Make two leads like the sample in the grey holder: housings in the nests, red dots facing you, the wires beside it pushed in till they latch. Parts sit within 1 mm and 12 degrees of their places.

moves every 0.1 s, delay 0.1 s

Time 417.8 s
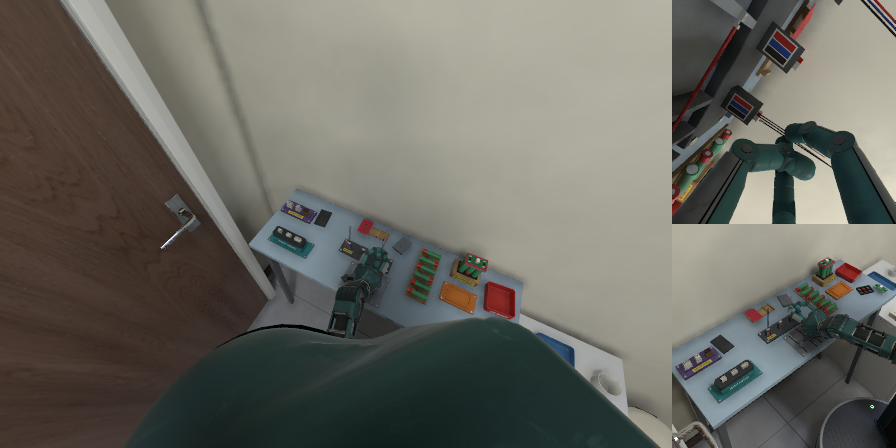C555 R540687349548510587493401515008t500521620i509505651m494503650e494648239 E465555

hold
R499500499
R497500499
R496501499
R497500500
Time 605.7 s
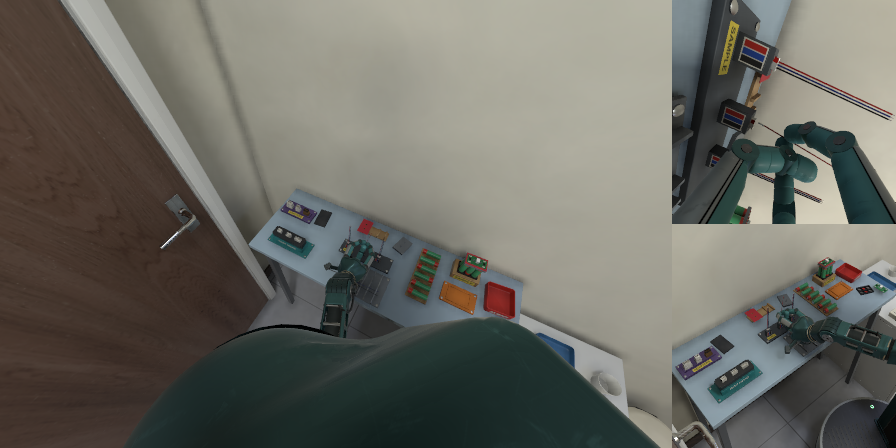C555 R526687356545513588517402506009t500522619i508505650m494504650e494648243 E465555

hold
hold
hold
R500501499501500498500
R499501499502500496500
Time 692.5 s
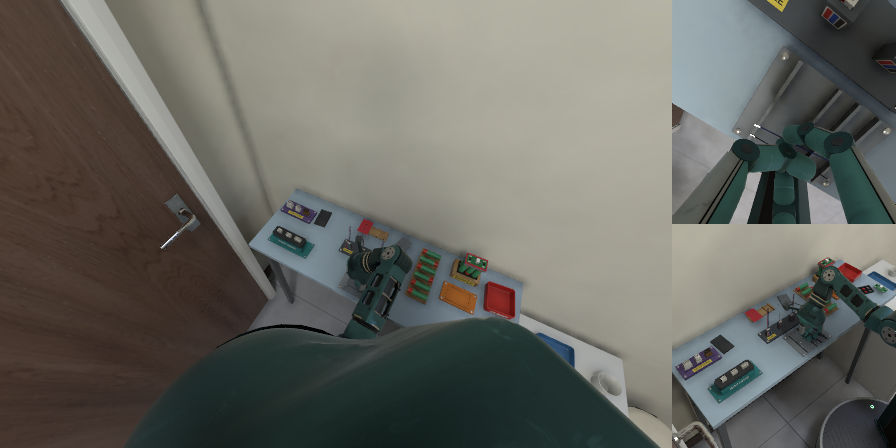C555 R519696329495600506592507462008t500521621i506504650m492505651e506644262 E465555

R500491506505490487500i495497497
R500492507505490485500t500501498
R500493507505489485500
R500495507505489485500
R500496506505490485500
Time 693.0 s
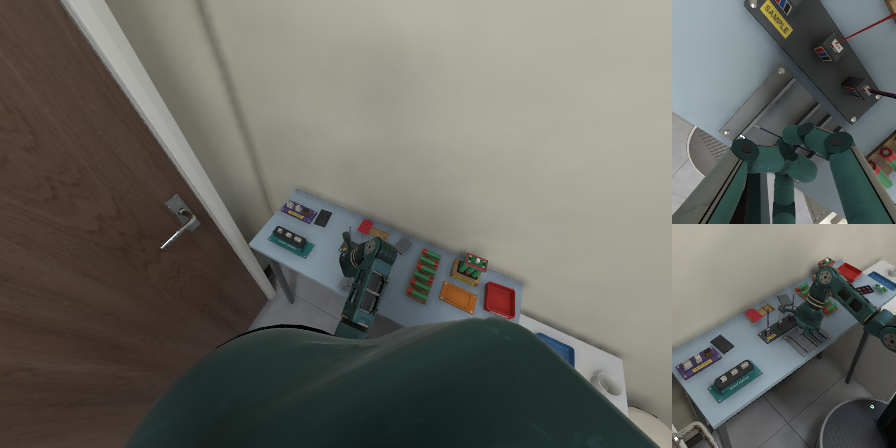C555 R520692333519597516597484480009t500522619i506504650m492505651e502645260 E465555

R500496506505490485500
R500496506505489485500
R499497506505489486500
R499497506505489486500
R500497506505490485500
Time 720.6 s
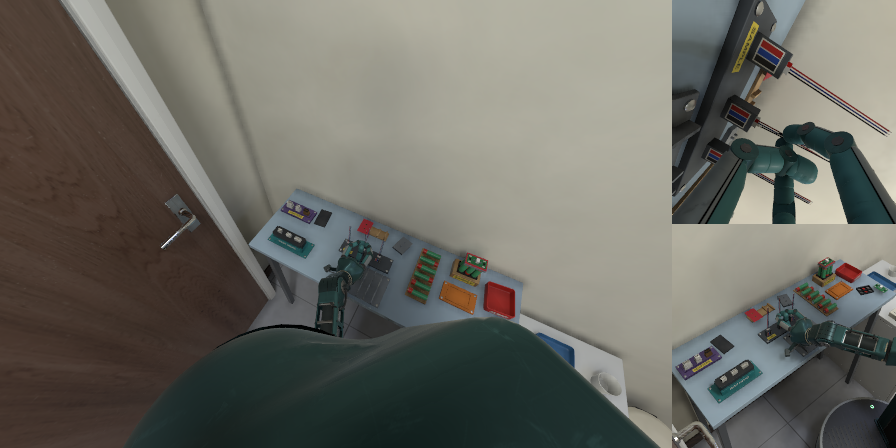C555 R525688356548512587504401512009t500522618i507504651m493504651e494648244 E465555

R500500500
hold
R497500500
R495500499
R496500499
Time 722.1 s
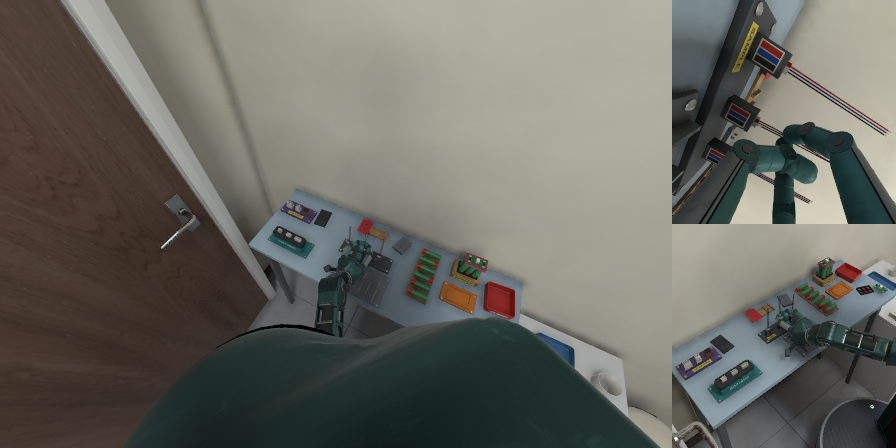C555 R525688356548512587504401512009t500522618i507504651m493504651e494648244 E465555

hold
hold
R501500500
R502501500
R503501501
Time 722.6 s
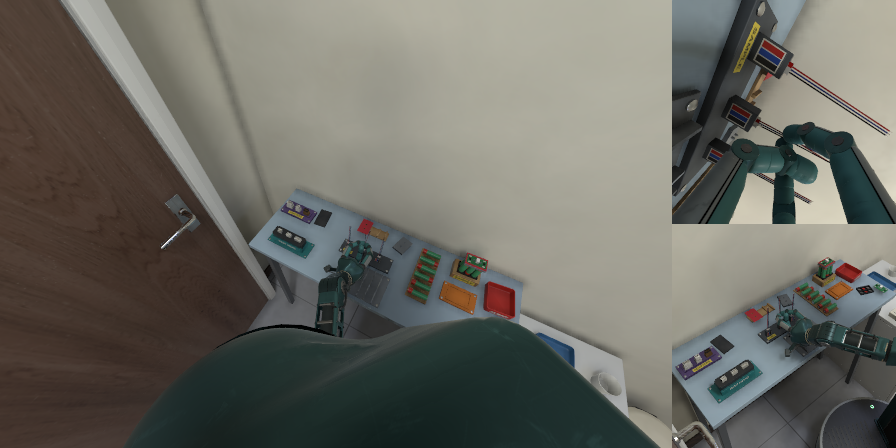C555 R526688356548512587504401512009t500522618i507504651m493504651e494648244 E465555

R502501501
R501501500
R500501500
hold
hold
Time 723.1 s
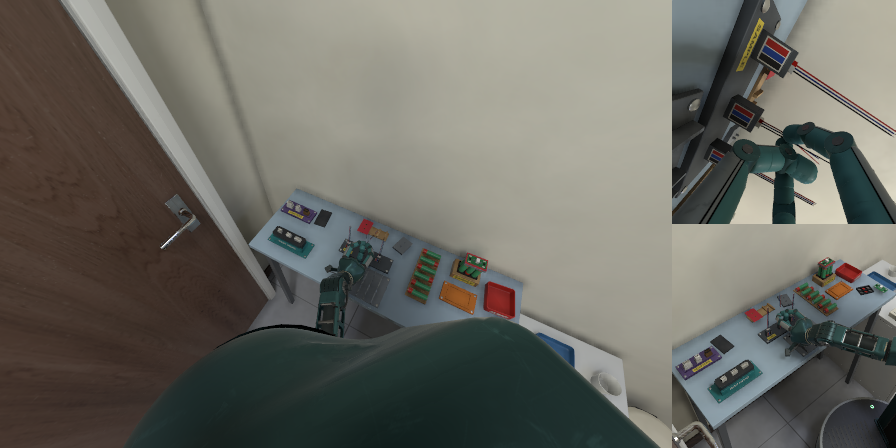C555 R526688356548512587504401512009t500522618i507504651m493504651e494648244 E465555

R500501500
R501502500
R501502500
R500502500
hold
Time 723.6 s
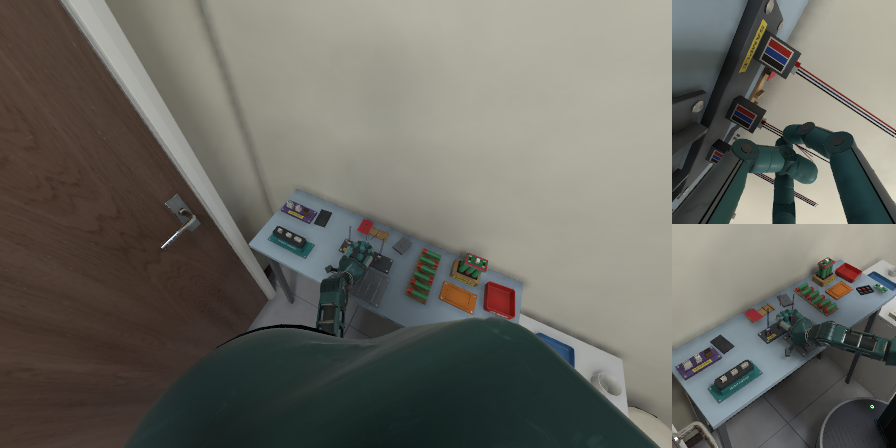C555 R527689356548512587504401512009t500522618i507504651m493504651e494648244 E465555

R500502500
R501502501
hold
R501501501
R501501500
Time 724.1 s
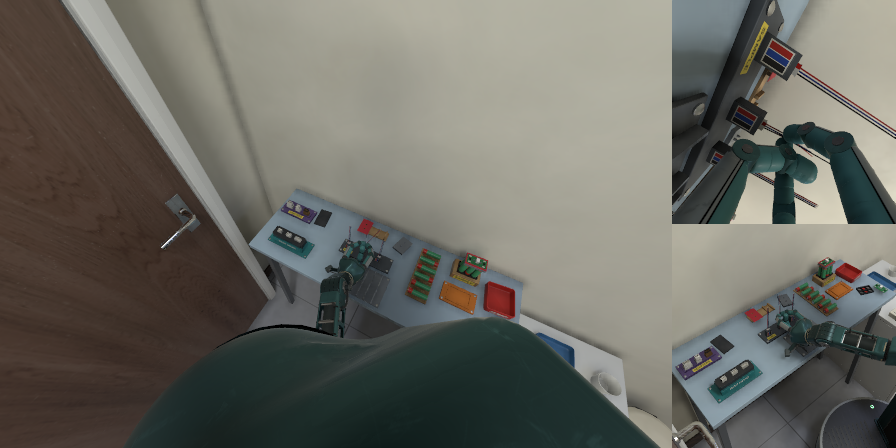C555 R527689357548512587503401511009t500522618i507504651m493504651e494648245 E465555

hold
R501501499
R500501498m504497498
R500501498t500500499m505497497
Ri497498499
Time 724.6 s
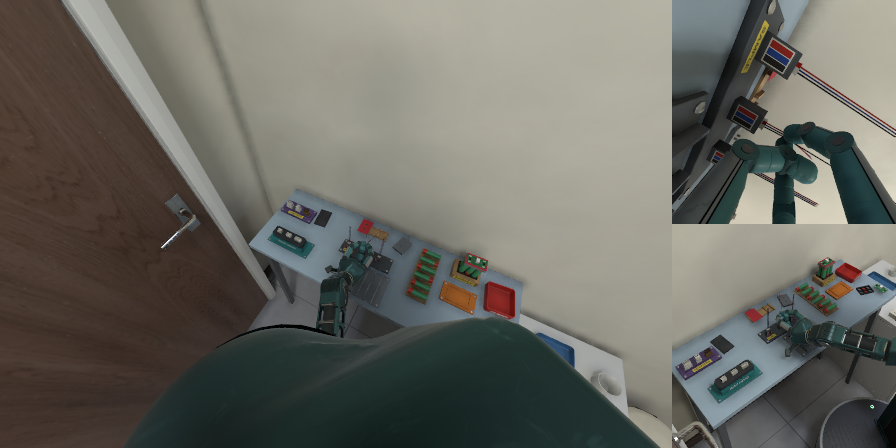C555 R527689356548512587504401511009t500522618i507504651m493504651e494648245 E465555

R500502500
R499502501t500500501i496498498m505497497
hold
R500501502t500500502i496497497m502499499
R501500502t500500501i497497498
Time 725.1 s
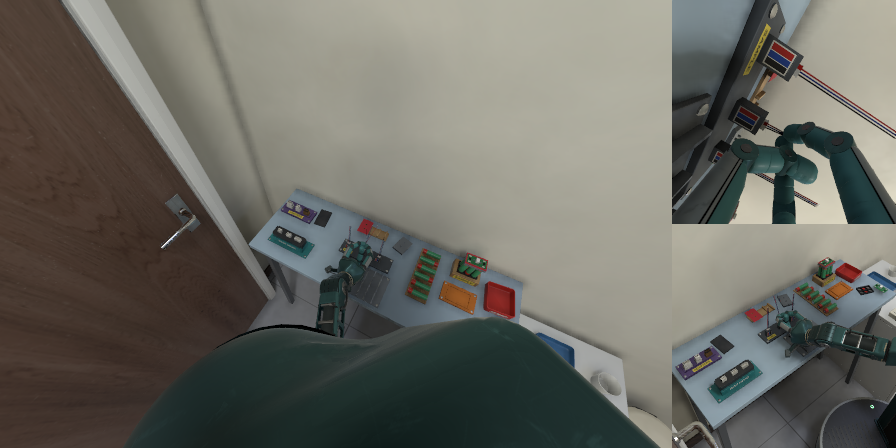C555 R526690357548512587503401512007t500522618i507504651m496502649e494648245 E465555

R501500502t500500499i497497498
Rt500499500i498497499
R500500500t500499500i498497499
Rt500500499i498496498
Ri498496498m501500500
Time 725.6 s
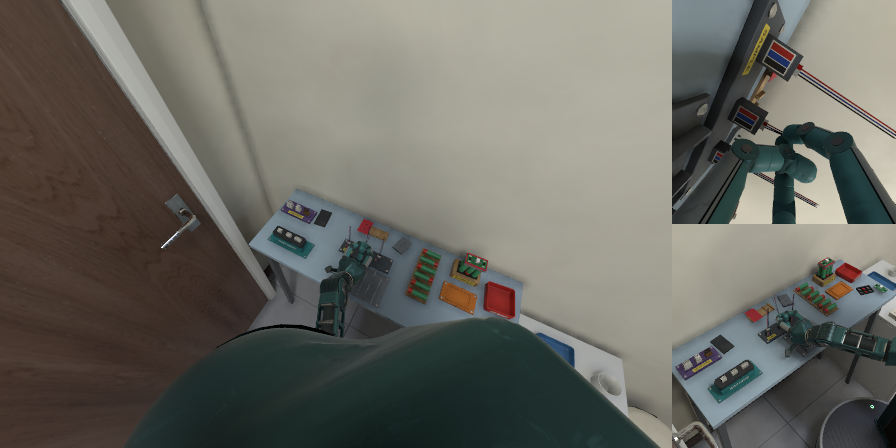C555 R526690356548512587504401512006t500521618i507504651m496502649e494648245 E465555

Ri498496498m500501500
Ri499496499
Ri502501500m497502502
Rt500500501m496502502
Rt500500502i502501500m495503503
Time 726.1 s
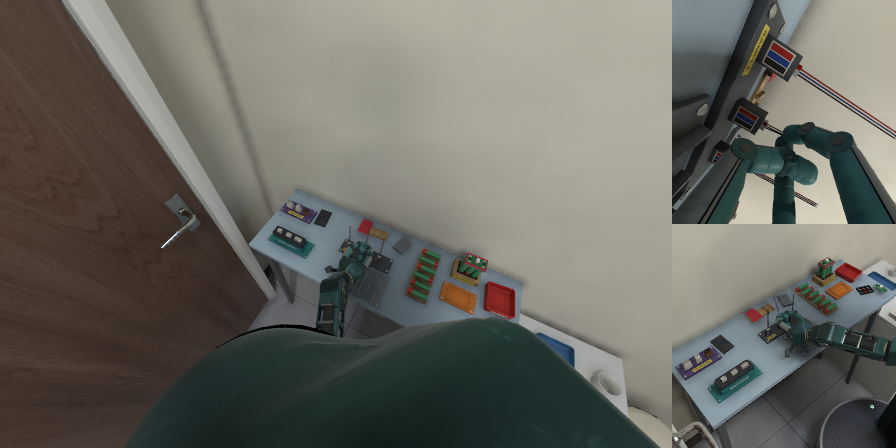C555 R526690356548512587504401512009t500522617i508505650m494504650e494648245 E465555

Rt500500501i502501500
R500500501t500500499i502501500m497502501
Rt500499500i502501500
Rt500499500i502501500
Rt500500499i501500500
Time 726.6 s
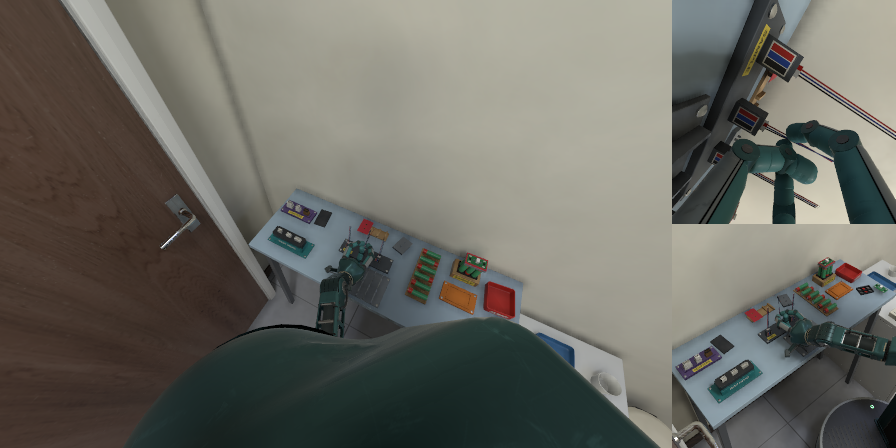C555 R526690357548512587504401512014t500521618i510506650m489506652e494648245 E465555

Ri499500500
hold
hold
R496498490500501501500t500501501
R493495480500503502500t500501502
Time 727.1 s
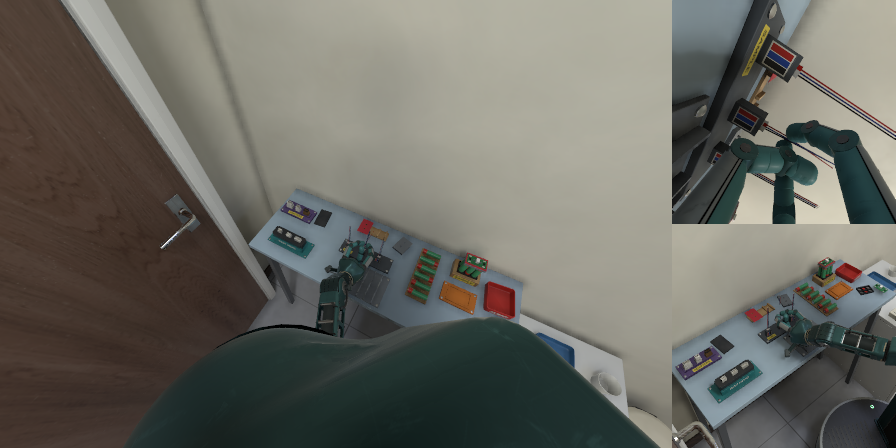C555 R526689355548512587504401512014t500522617i510506650m489506652e494648243 E465555

R498492479500506506500t500500502
R504489484500510510500t500500503i500500501
R505488488499513513500t500500503
R504489491498513513500i500500501m500500501
R503489494499513513500t500500498i500500501
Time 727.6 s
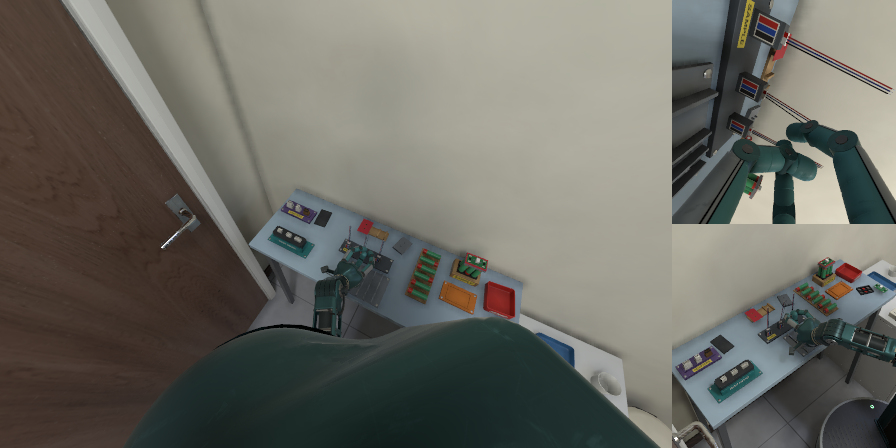C555 R527684346560524576524404511015t500523621i510506651m489506652e494648238 E465555

R502489496499513513500t500500499
R501489496499513513500t500500499
R500488497499513513500
R500489499500513513500t500500501
R500489500500513513500
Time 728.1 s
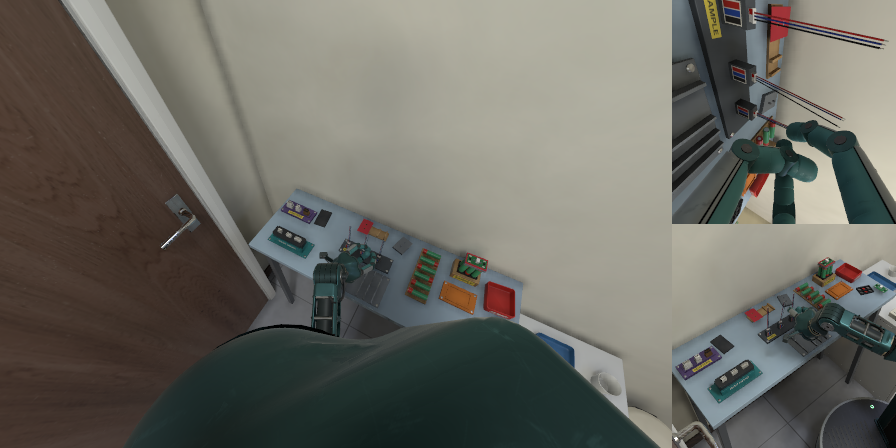C555 R527679344569541560549413503015t500523620i510506652m489506653e494648244 E465555

R500490500500513513500t500500502
R500490501500512514500t500499503
R500490502500512514500t500499503
R500491502500512514500
R500491503500513514500t500500498
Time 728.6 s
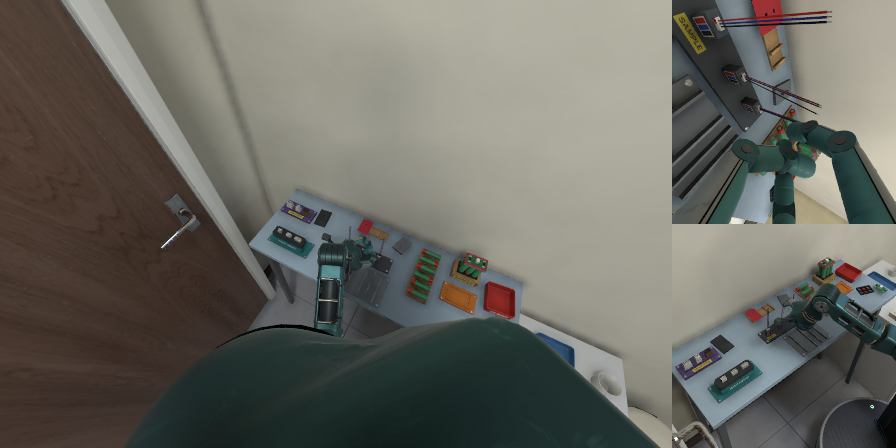C555 R527674344568559544569429489014t500522624i510506652m489506653e495647254 E465555

R500490503500513513500
R500490503500512513500t500500499
R500491503499512514500
R501491504499512514500t500500502
R502490504499512514500t500500502
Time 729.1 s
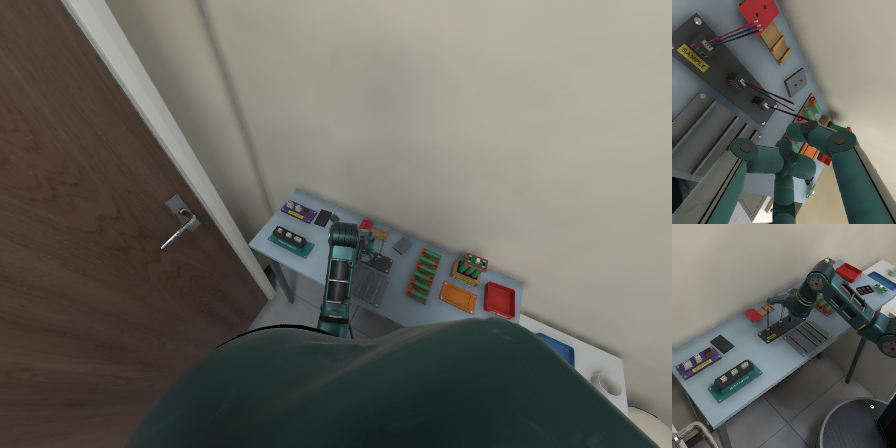C555 R527669345559576528581448472014t500522623i510506652m489506653e498644265 E465555

R502490503499512514500
R502490503498512514500t500500498
R502490503498512514500t500500498
R502490504499512514500
R502491506499512514500t500500501
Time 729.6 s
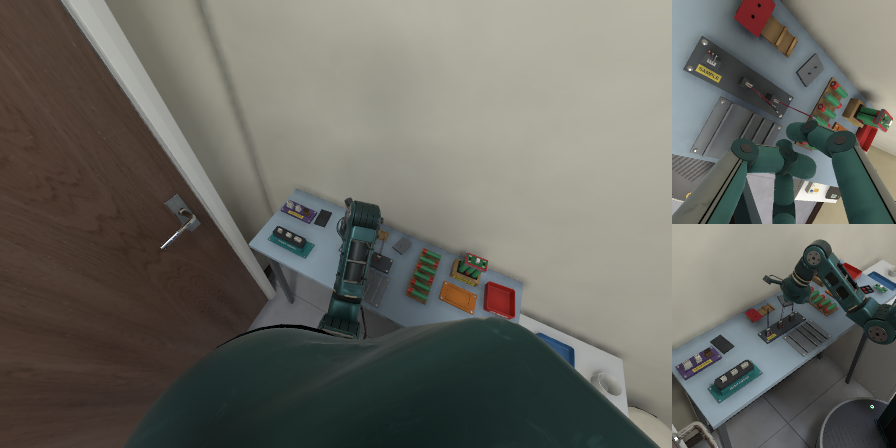C555 R528664346541590515583469454014t500522622i510506652m489506653e503640275 E465555

R502493508498512514500t500500502
R501494510498511514500t500500502
R500495512498511515500
R499497514498511514500t500500498
R499499515498510513500t500500498
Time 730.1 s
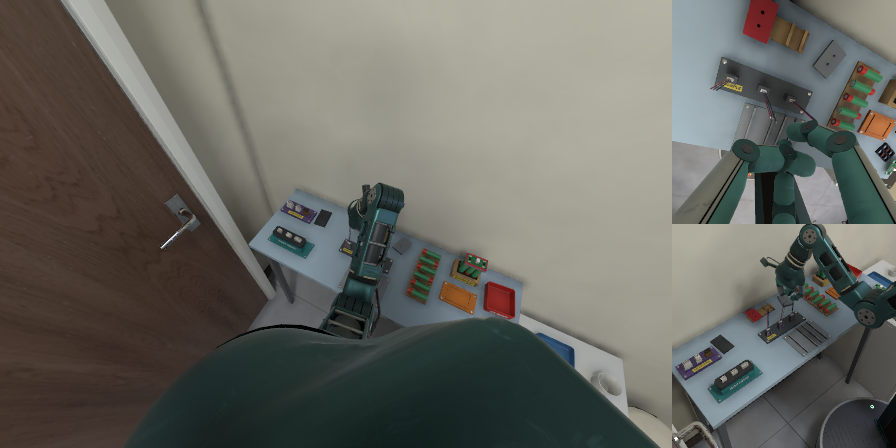C555 R527662352518598504577488437014t500522624i510506652m489506653e510634284 E465555

R500501514499509512500
R500503512499507510500
R500504510499505508500t500500502
R500504507499504506500
R500502504
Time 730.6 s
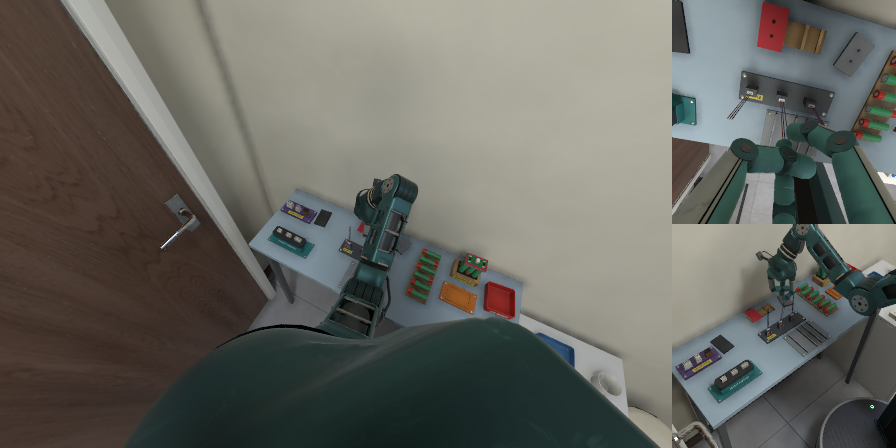C555 R526663358500600500570499428014t500522624i510506652m489506653e515630289 E465555

Rt500500498
R499500500t500500498
hold
Rt500500501
Rt500500502
Rt500492511i503502500m497502500
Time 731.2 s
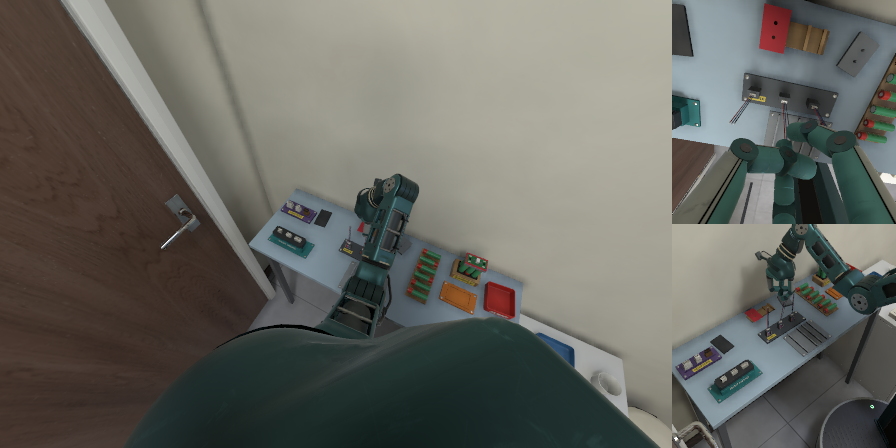C555 R526663358500600500569500428014t500522623i510506652m489506653e515630289 E465555

hold
Rt500495504i503502500m497502500
Rt500496502i503502500m497502500
Rt500496502i503502500m497502500
Rt500496502i503502500m497502500
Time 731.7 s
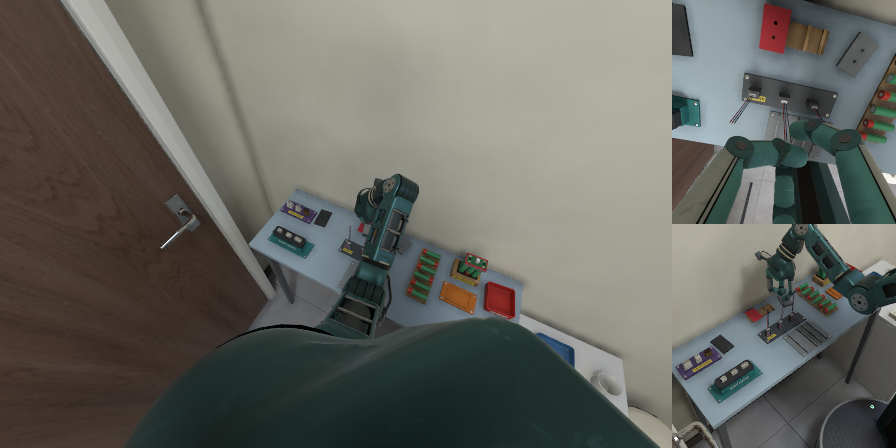C555 R526663358500600500569500428015t500515632i513508652m486508653e515630289 E465555

Rt500496502i504502500m497502500
Rt500496502i504502500m497502500
Rt500496502i504502501m496502500
Rt500496502
Rt500496501i502501500
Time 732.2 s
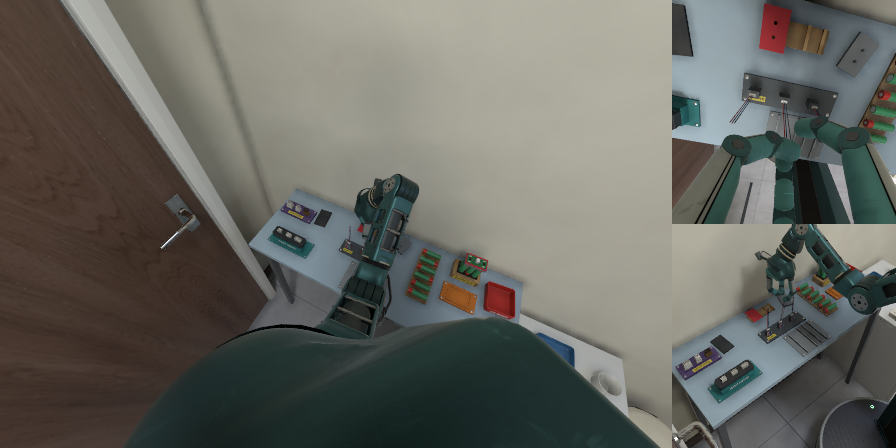C555 R526663358500600500569500428018t500507636i519511653m481511653e515630289 E465555

Rt500496502
Rt500496501
R500500498t500496501
R499501495t500496501
R498501493t500496501
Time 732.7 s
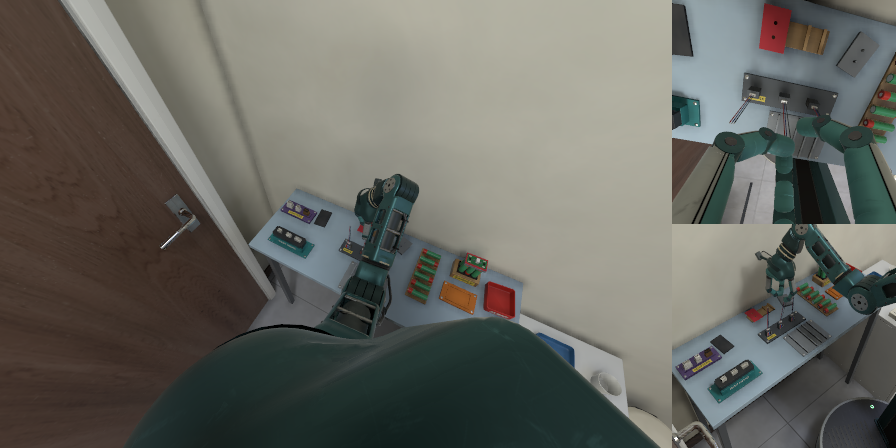C555 R526663358500600500570500428016t500501637i520512652m479512653e514630288 E465555

R498501493t500496501
R499500495t500496501
Rt500496501
Rt500489507
R500500500t500489507
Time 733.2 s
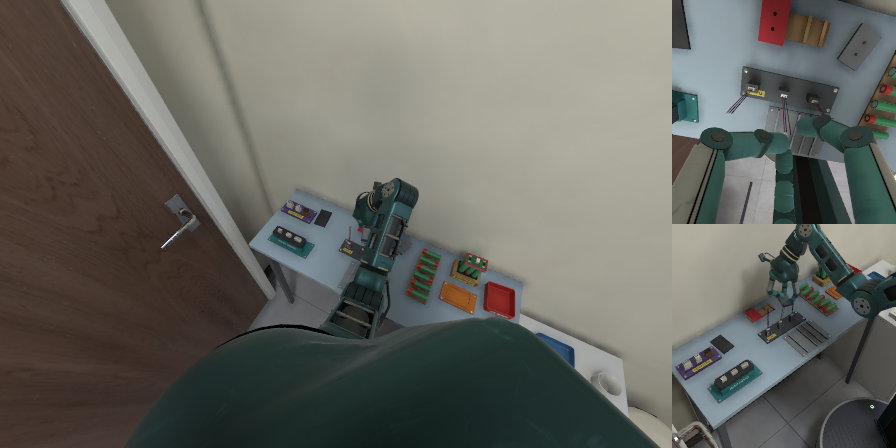C555 R526664355500600500569500428019t500495640i520512652m479512653e514632287 E465555

Rt500488507
Rt500488506
Rt500488505
Rt500488504
Rt500490502
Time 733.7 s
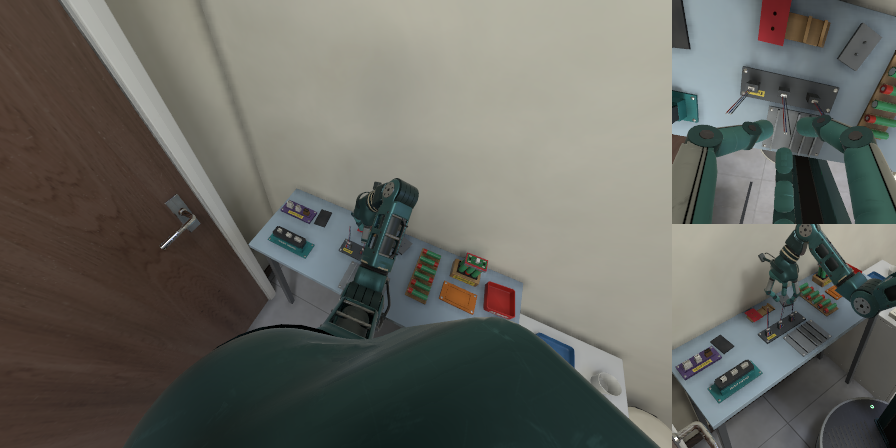C555 R526664355500600500569500428030t500477650i520512652m479512653e514632287 E465555

R500503500500502500500
R500509500500505500500t500497501
R500515500500505500500
R500519501
R501523502
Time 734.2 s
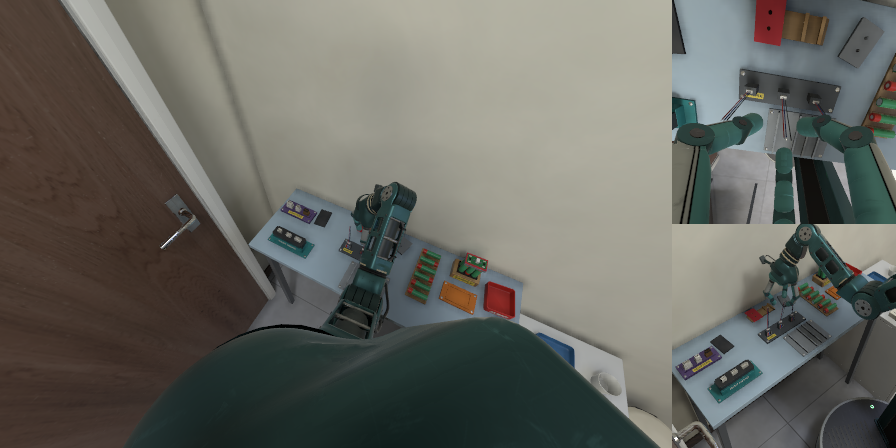C555 R526668355500600500565500424037t500467653i520512652m479512653e513633285 E465555

R501526502
R501527502
R500527501
R500524500
R500521500
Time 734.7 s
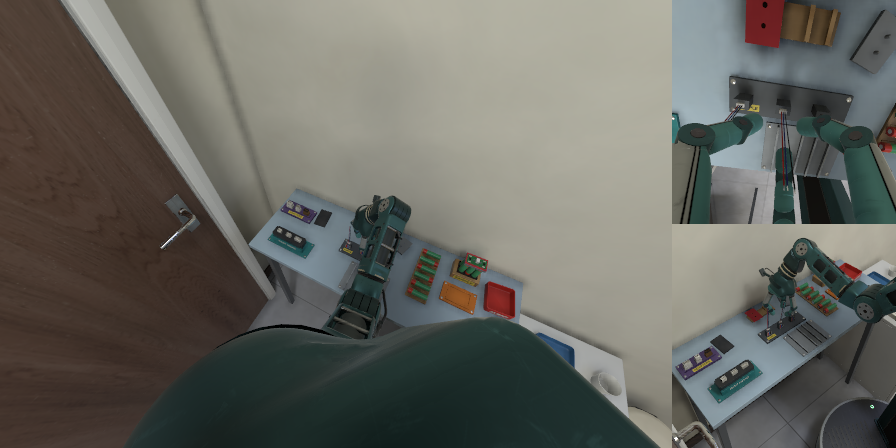C555 R526681356500600500565500424037t500467653i520512652m479512653e512634283 E465555

R500517500
R500512500
R500508500
R500505500
R500502500
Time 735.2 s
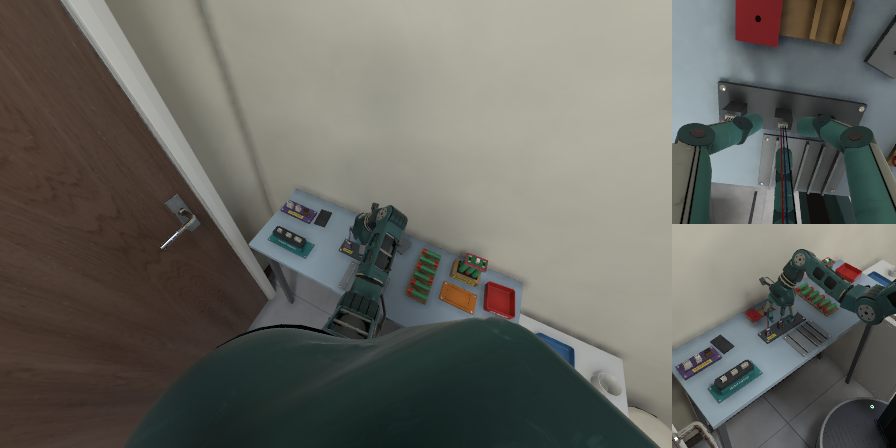C555 R526690356500600500565500424037t500467653i520512652m479512653e512635282 E465555

hold
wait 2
R500500500i497498501m503498501
hold
hold
Ri497498500m504498500
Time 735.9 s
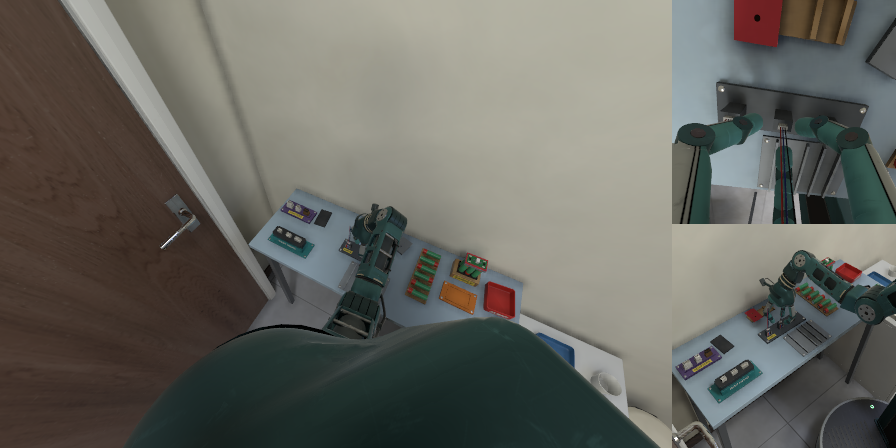C555 R526690356500600500565500424034t500467653i518511653m482511654e512635282 E465555

Ri496498500m504497499
Ri496498500m505497499
Ri496498499
hold
hold
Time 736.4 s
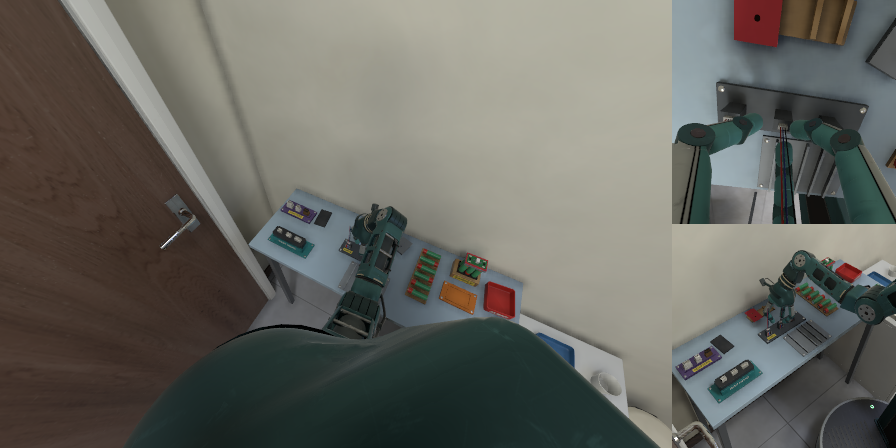C555 R526690356500600500565500424025t500467653i513507653m487507653e512635282 E465555

Ri493496497m507496497
hold
Ri494496497m506496497
Ri494497497m506497497
Ri495497497m506497497
Ri495497498
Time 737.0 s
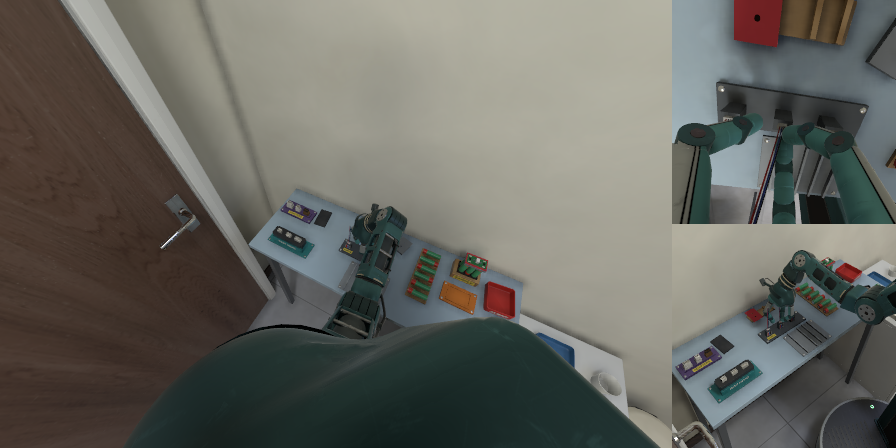C555 R526690356500600500565500424013t500467653i505503649m495503649e512635282 E465555

hold
hold
hold
hold
Ri495497497
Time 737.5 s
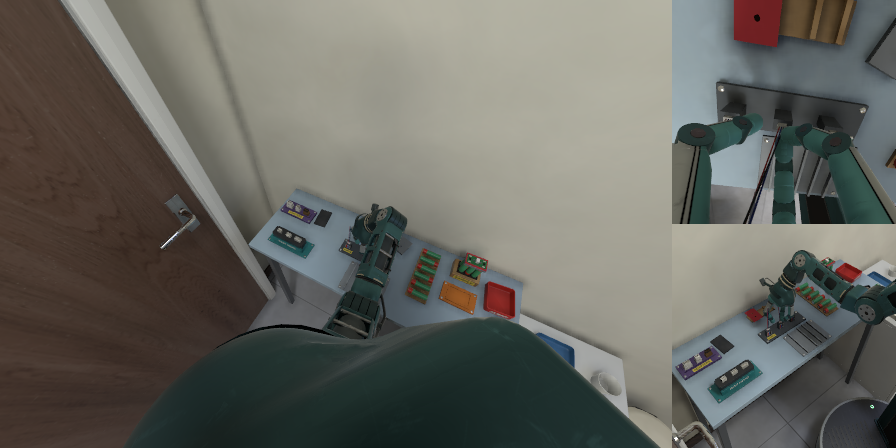C555 R526690356500600500565500424012t500467653i505503650m496502649e512635282 E465555

Rm504498498
hold
hold
Ri496497497m503498498
hold
hold
hold
Ri506503503m493504504
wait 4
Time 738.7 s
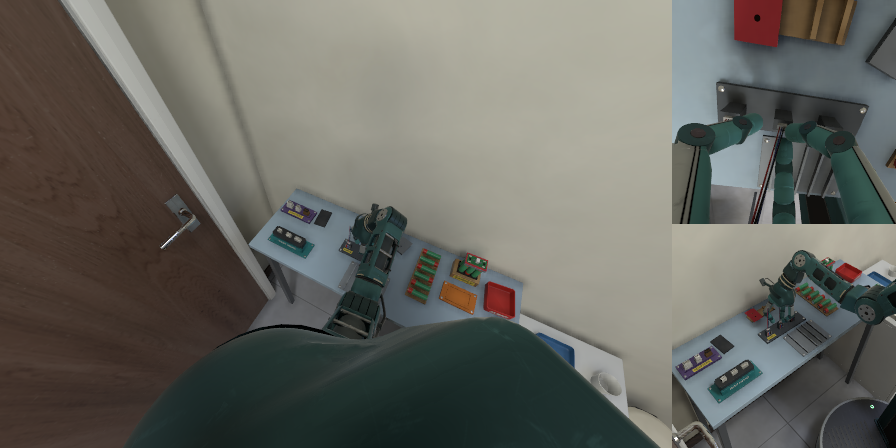C555 R526690356500600500565500424021t500467653i510506652m490506653e512635282 E465555

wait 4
Rt500503502
hold
Rt500503502
Rt500504501
Rt500504501
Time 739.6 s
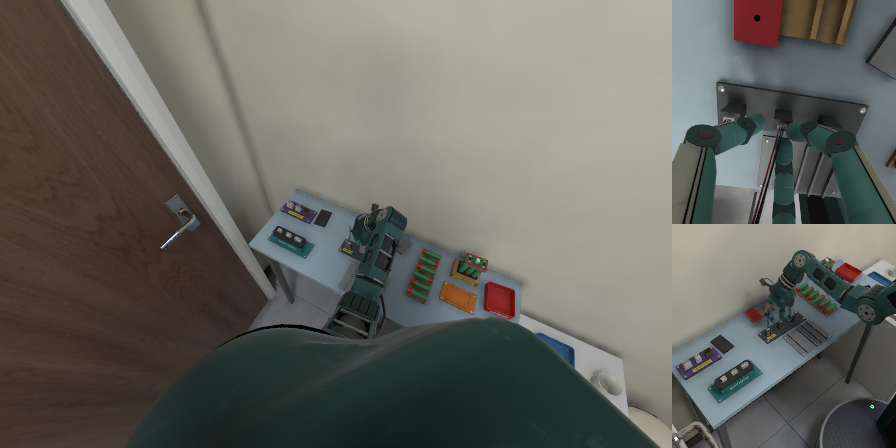C555 R526690356500600500565500424019t500470655i510506652m490506653e512635282 E465555

Rt500505500
Rt500506500
Rt500507499
Rt500507499
Rt500508498
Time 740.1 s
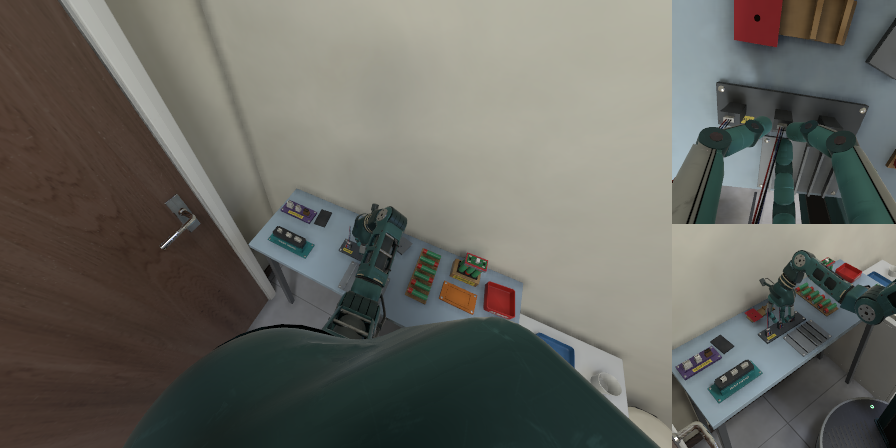C555 R526690356500600500565500424013t500479655i510506652m490506653e512635282 E465555

Rt500508498
Rt500507498
hold
R500500501
R500500502
